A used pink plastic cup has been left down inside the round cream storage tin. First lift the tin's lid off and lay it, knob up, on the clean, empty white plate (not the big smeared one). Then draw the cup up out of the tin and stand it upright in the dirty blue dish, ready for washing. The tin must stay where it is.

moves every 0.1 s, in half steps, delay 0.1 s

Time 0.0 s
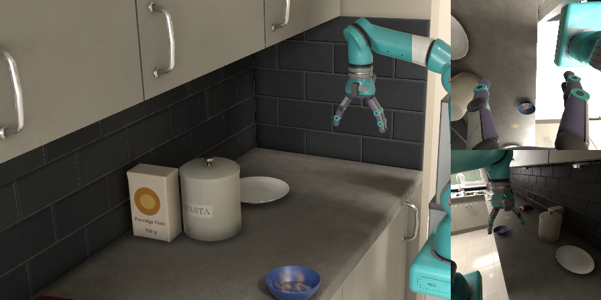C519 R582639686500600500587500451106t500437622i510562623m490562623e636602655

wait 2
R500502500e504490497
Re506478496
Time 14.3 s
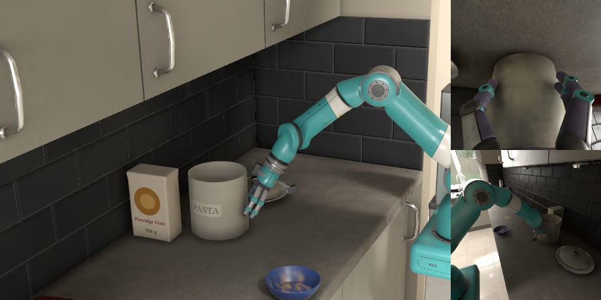C519 R507693688445583498503500400088t500449622i510551623m490551623e590611670

R481500497
R483500498
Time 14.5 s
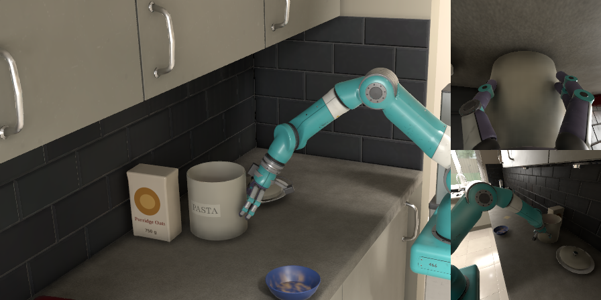C519 R505693687445583498503500400089t500448622i510551623m490551623e589612670

R487500498
R492500498
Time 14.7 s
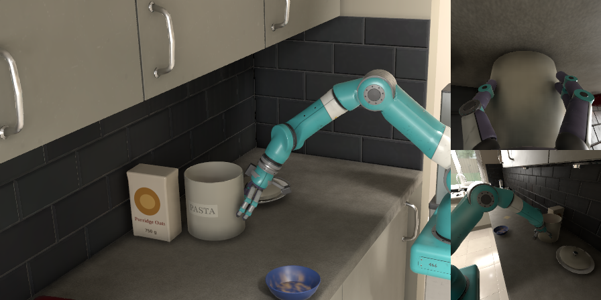C519 R504693687445583498503500400089t500448622i510551623m490551623e589613670

Rm500499500
hold
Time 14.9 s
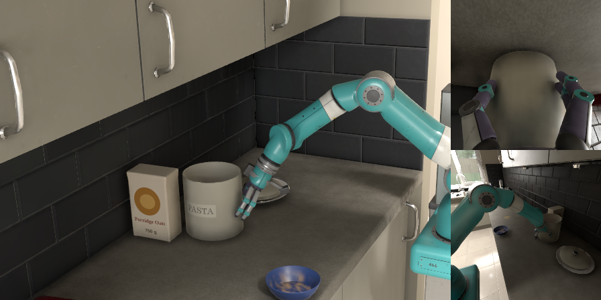C519 R503693687445583498503500400089t500448622i510551623m490551623e588613670

Rt500501501
hold
R500498500
R504494502
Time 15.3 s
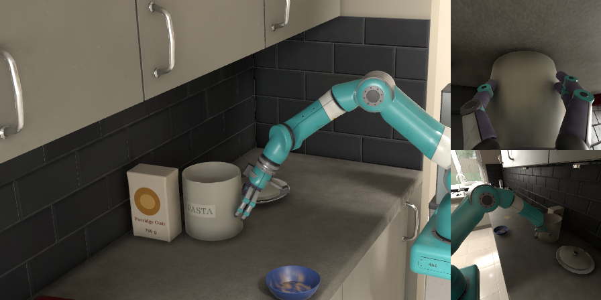C519 R503693687444583498503500400088t500448622i510551623m490551623e588613670

R510486503
R517470502501504503500
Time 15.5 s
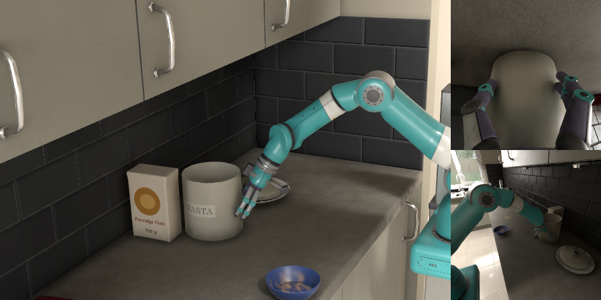C519 R504693687445583498503500400088t500449623i510551623m490551623e589612670

R523452502501508503500
R521430502500512500500
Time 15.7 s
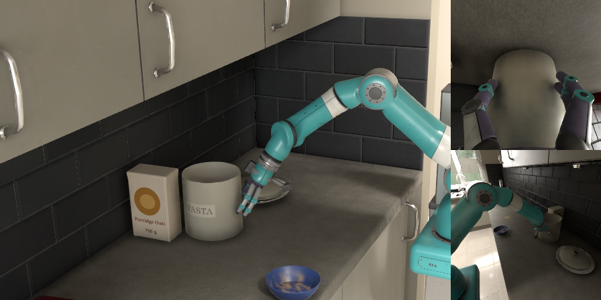C519 R505689688443582499502500400088t500449623i510551623m490551623e593608669

R517414502500514500500t500500499
R506406501500516500500
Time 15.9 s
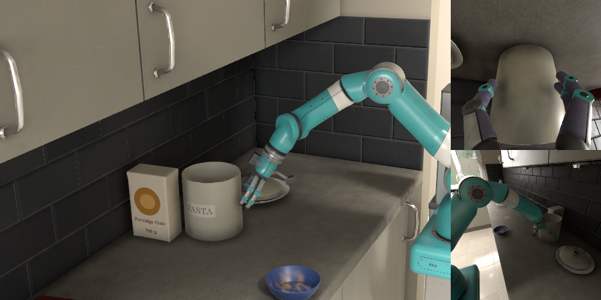C519 R508681688444583502497500400088t500449623i510551623m490551623e597604667

R495406497499518502500
R473420496499518502500
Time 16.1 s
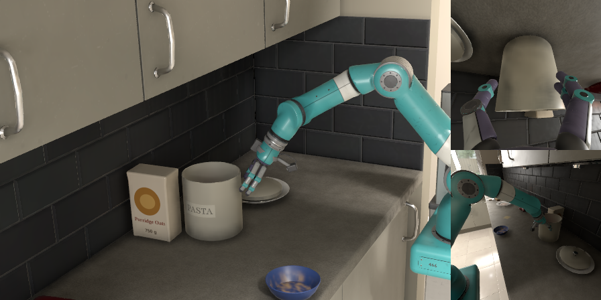C519 R508671688443582505491500400087t500449622i510551623m490551623e600602665

R458438495502516501500
R445460493502514501500
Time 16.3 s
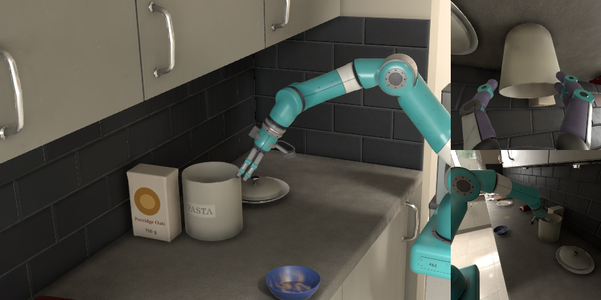C519 R505663687443582509485500401088t500449622i510551623m490551623e598603664

R442476492499512502500
R453488492499508502500
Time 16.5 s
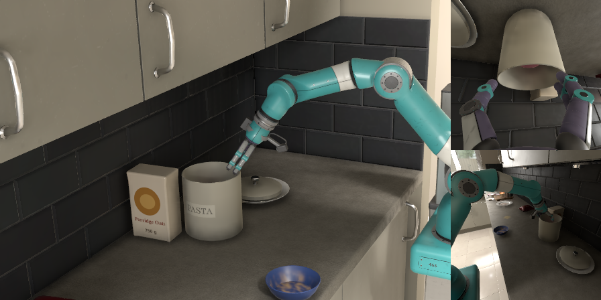C519 R499659687444582512480500402088t500449622i510551623m490551623e593607664

R469494496
hold
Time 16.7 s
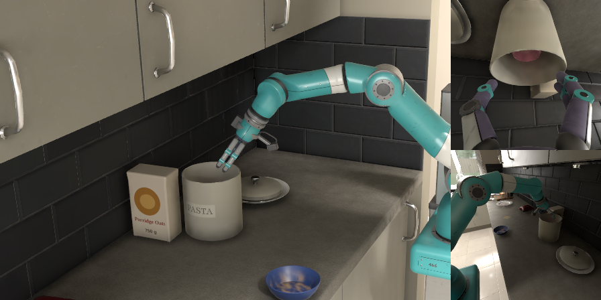C519 R495658686444582513477500403088t500449622i510551623m490551623e590609664

hold
R500500500
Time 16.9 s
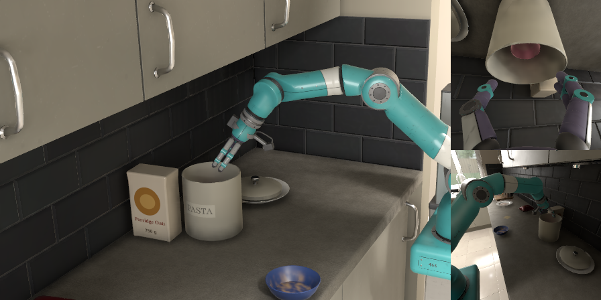C519 R494658686444582513477500403088t500449622i510551623m490551623e590610664

hold
Rt500501500i500499500m500499500
R497506501t500505501i500496501m500496501
R493512501501500498500t500500501i500499500m500499500
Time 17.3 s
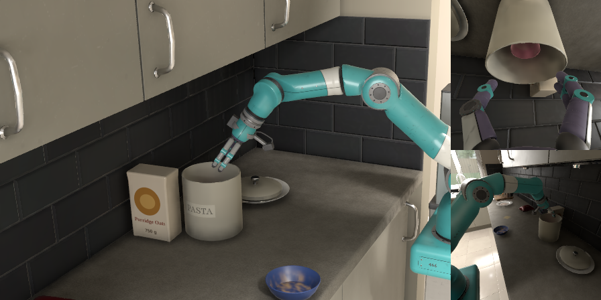C519 R494658686443581513478500403087t500449622i510551623m490550623e590610664

R488524503500500496500t500499500i500499500
R482536505498500495500t500499500
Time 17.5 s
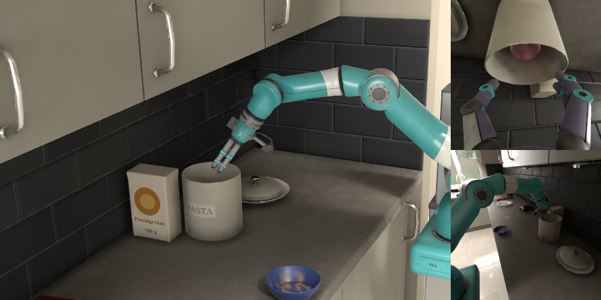C519 R493660686444582513478500403084t500450623i510549623m490549623e588612664

R479546506497500492500
R477550506497500492500
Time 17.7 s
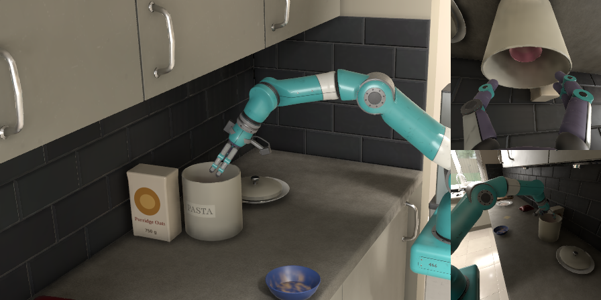C519 R491664687446583512478500403085t500450622i510549623m490549623e585616665

R475552506497500492500
R478552505497500492500
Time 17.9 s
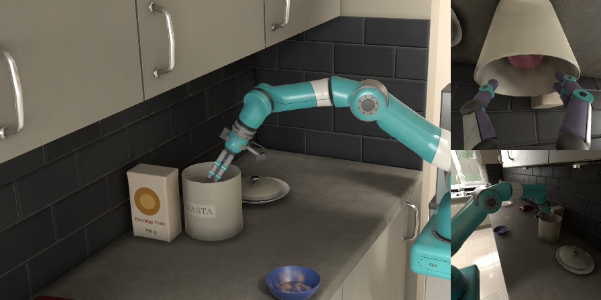C519 R489670687449585512478500403085t500450622i510549623m490549623e581621666

R483550503500500491500
R490546502500500491500
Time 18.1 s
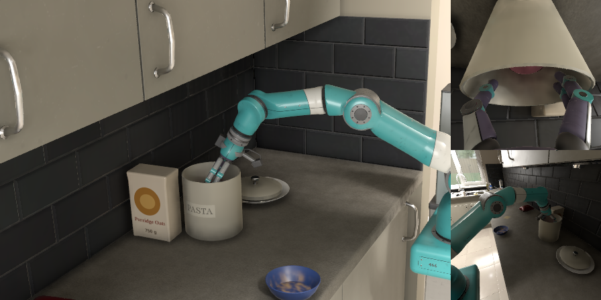C519 R486676688452587511478500403085t500450622i510549623m490549623e577627667

R494542499497500492500
R498536499496500494500
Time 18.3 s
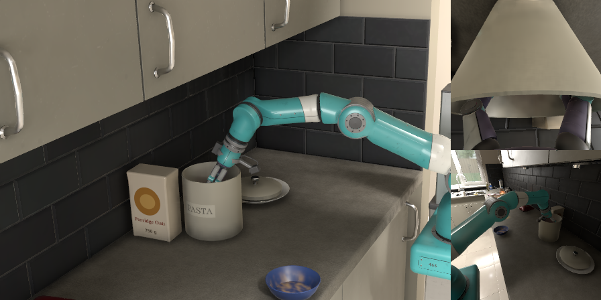C519 R486680688455588511478500403085t500450622i510549623m490549623e575631667

R498530499498500495500
R500522500
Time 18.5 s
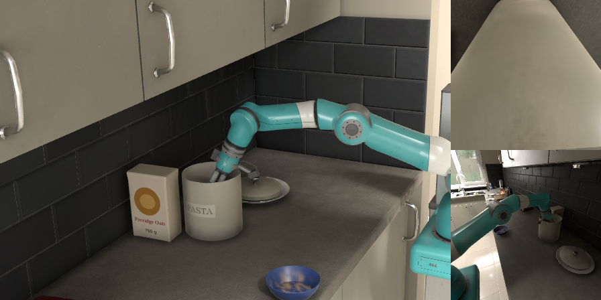C519 R485684688457590510478500403085t500450622i510549623m490549623e574634667

R500514500
R500506500
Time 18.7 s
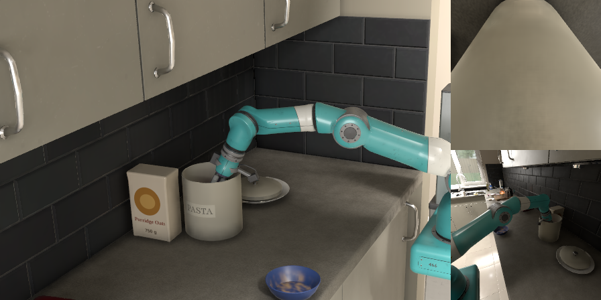C519 R485686688457590510478500403085t500450622i510549623m490549623e574635667

hold
hold
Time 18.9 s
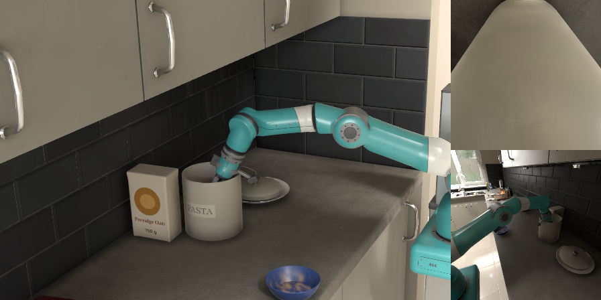C519 R485686688457590510478500403085t500450622i510549623m490549623e574635667

Rt500509500i500492500m500491500
Rt500512500i500488500m500488500
Ri500488500m500488500
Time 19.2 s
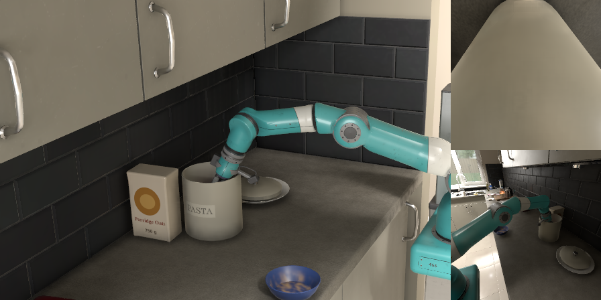C519 R485686688457590510478500403076t500454623i510545623m490545623e574635667

Rt500506500i500489500m500489500
Rt500495500i500499500m500499500
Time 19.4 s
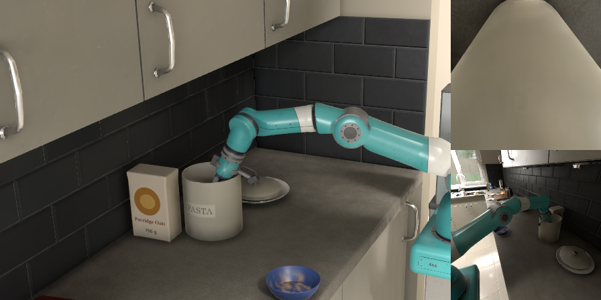C519 R485686688457590510478500403066t500459623i510539623m490539623e574635667

Rt500499500i500498500m500498500
R500498500t500501500i500499500m500499500
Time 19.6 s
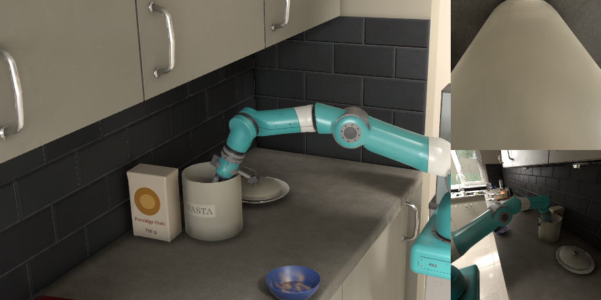C519 R485686688457590510478500403068t500456623i510538623m490538623e574634667

R500492500t500506500i500495500m500495500
R500480500501500503500t500506500
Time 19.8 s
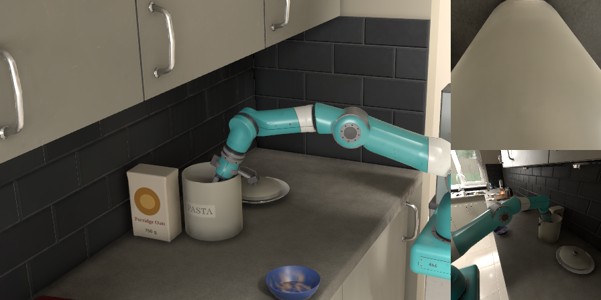C519 R485686688457590510478500403068t500456622i510538623m490538623e574634667

R502468501501500507500
R506454501502500510500
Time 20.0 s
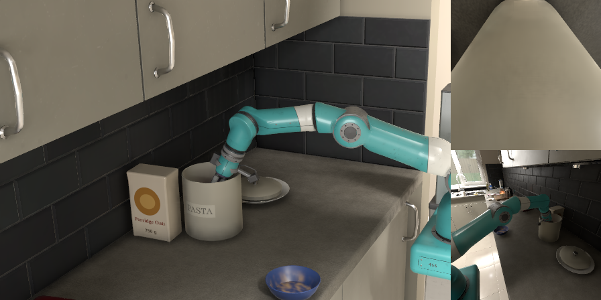C519 R485683688456589510478500403066t500457622i510538623m490537623e575632667

R512440499504500511500
R518430495504500511500
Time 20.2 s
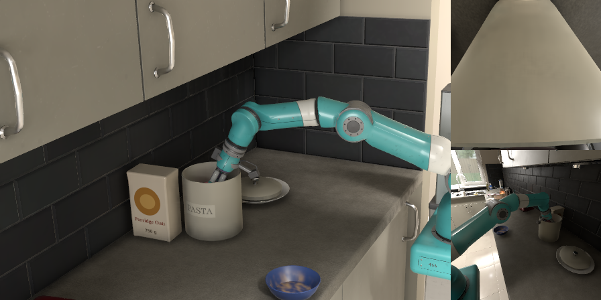C519 R486678688453588511478500403066t500457622i510538623m490538623e578626667

R526422493503500512500
R533416492504500515500
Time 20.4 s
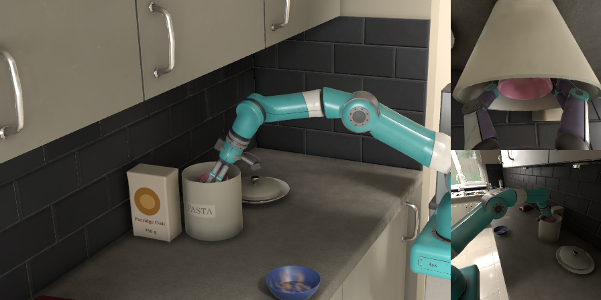C519 R488671687449585512478500403066t500457622i510538623m490537623e582619665

R538410490504500515500
R541408484503500512500
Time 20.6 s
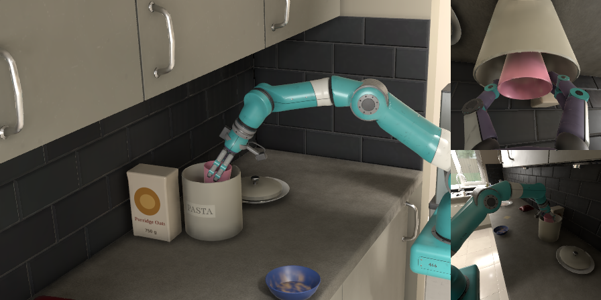C519 R491662687444582513478500403066t500457622i510538623m490537623e589611664

R542410483503500512500
R542418474504498511500
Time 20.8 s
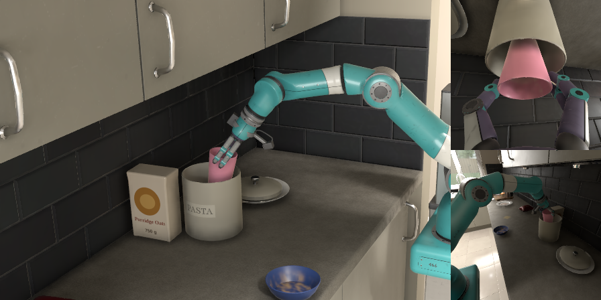C519 R496652685441579514478500403066t500457622i510538623m490537623e595604662

R541434458503494508500
R540456437502486501500
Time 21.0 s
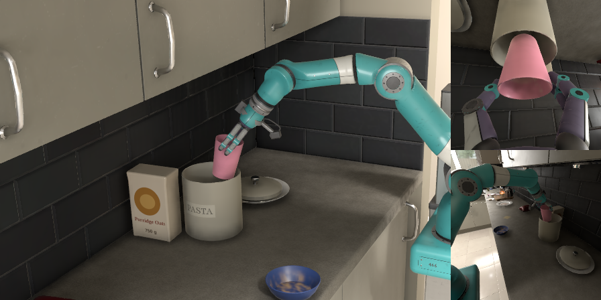C519 R500644682437576514479500402066t500457622i510538623m490537623e602600660

R540480419501480494500
R540502408501476489500
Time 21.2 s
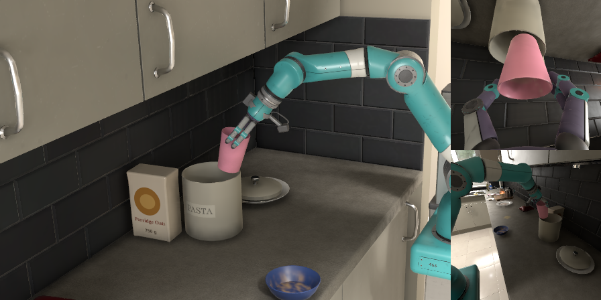C519 R505640672437577510486501401066t500457622i510538623m490537623e606597657

R539520403501474489500
R537534402501474489500
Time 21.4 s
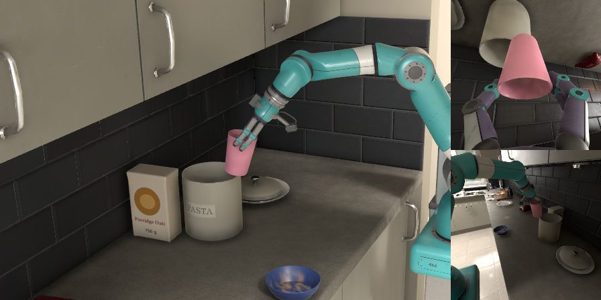C519 R509642662439579505495502400066t500457622i510538623m490537623e610595654

R537544402501476489500
R536550404499476488500
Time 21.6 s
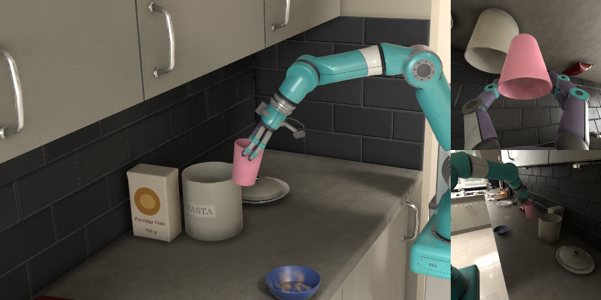C519 R512645655441581501502503400066t500457622i510538623m490537623e612594652

R535554406499476488500
R534554408499474488500
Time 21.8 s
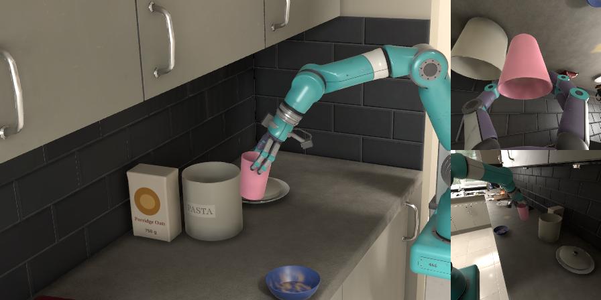C519 R516650644444583496510502401066t500457622i510538623m490537623e613593650

R534554408502474487500
R535554406501476489500
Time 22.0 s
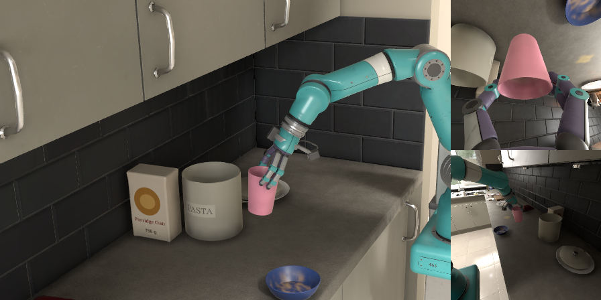C519 R521657632449586491522502402066t500457622i510538623m490537623e613594647

R535554406501476489500
R535552410499478488500
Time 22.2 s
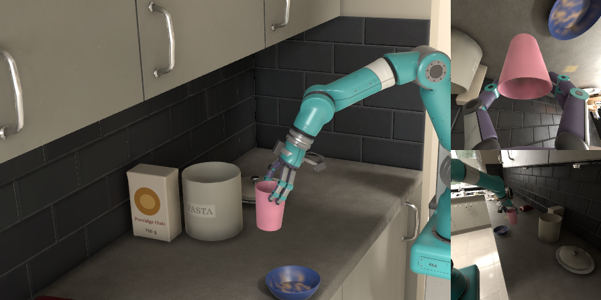C519 R524662625452587488528502404066t500457622i510538623m490537623e612594645

R532552416500480491500
R528548425499486493500
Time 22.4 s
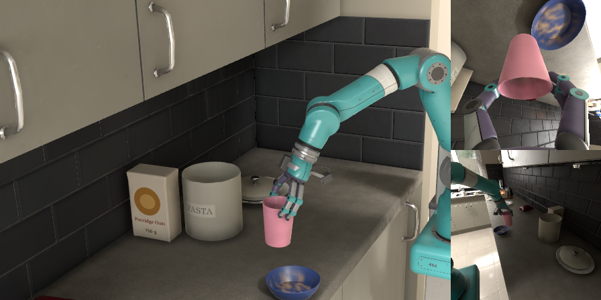C519 R527667616457589485535501406066t500457622i510538623m490537623e611595642

R525542436500490496500
R518532455
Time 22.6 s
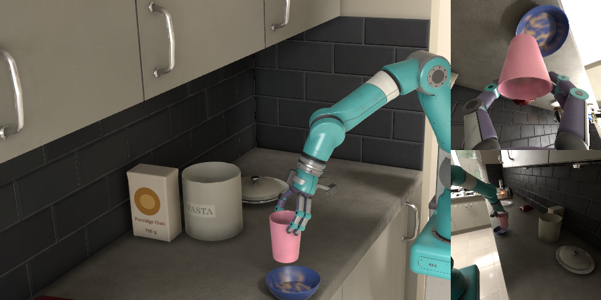C519 R530672608459590483539501408066t500457622i510538623m490537623e610596639

R511520472
R507510486
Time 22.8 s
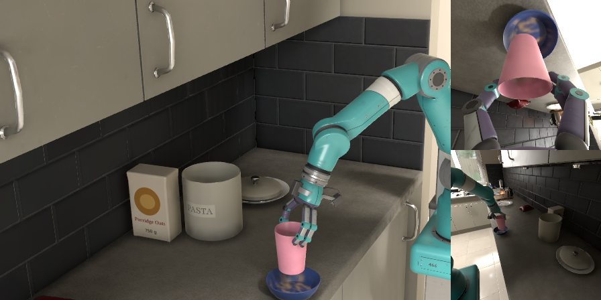C519 R532675604460590483541501409066t500457622i510538623m490537623e609597637

hold
R500500500498500499500
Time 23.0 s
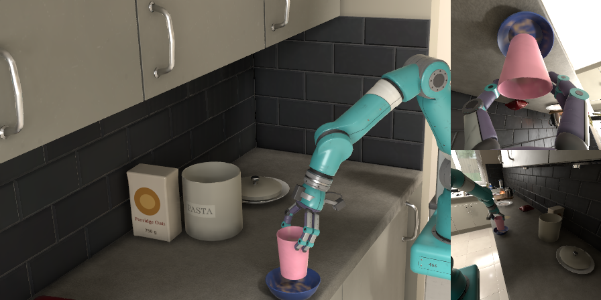C519 R533676602460590483541501409066t500457622i510538623m490537623e609597637

hold
hold
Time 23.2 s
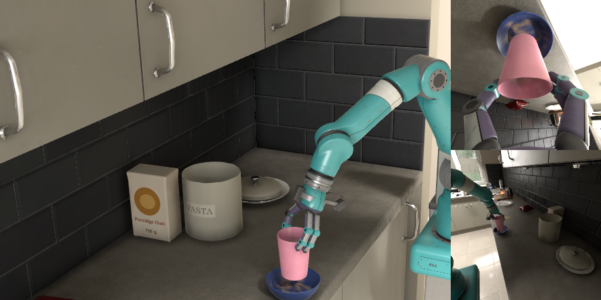C519 R532676603460590482541500409066t500457622i510538623m490537623e609597637

hold
R498506499
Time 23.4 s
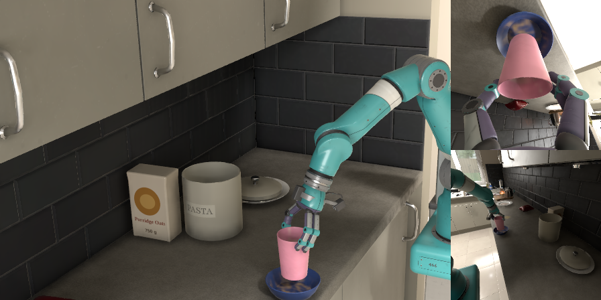C519 R532676603460590482541500409066t500457622i510538623m490537623e609597637

R498512499
R496522498497500501500
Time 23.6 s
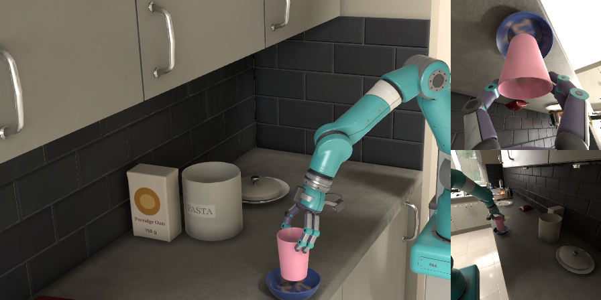C519 R532677602460590482541500409066t500457622i510538623m490537623e609597637

R496530498
R496532498
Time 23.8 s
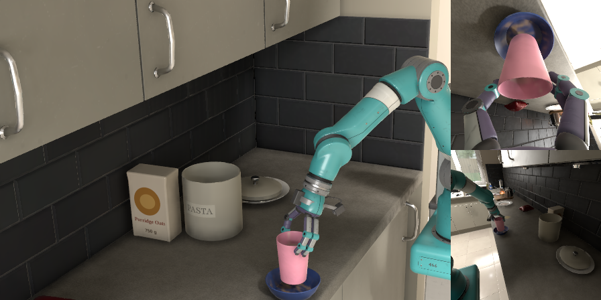C519 R532680602460590481541499409066t500457622i510538623m490537623e607598637

R496530498
R498524499497500501500
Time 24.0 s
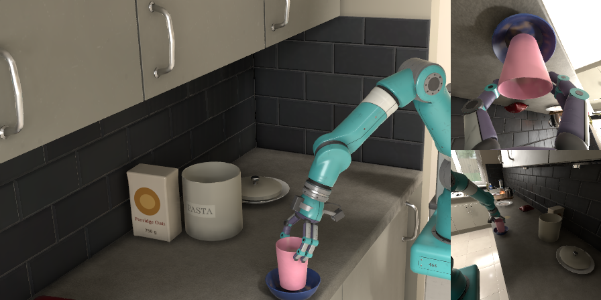C519 R531683602460590481541499409066t500457622i510538623m490537623e606599636

R500518500
R500510500
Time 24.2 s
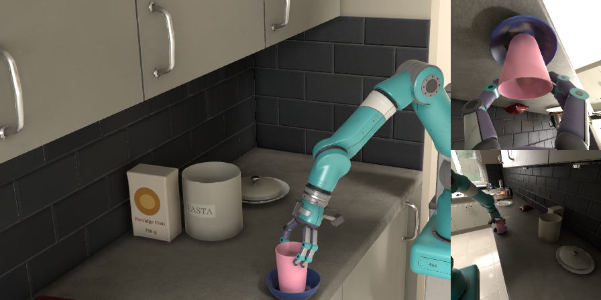C519 R531686602459589480541498409066t500457622i510538623m490537623e605599636

R500506500
hold
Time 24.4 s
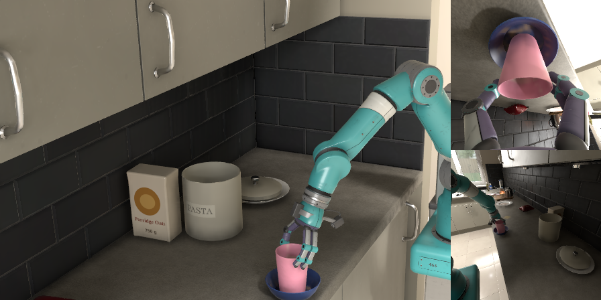C519 R531686602459589480541498409066t500457622i510538623m490537623e605599636

hold
Rt500503500i500496500m500497500
R502502501t500501500i500499500m500499500
R504502502t500499500i500501500m500501500
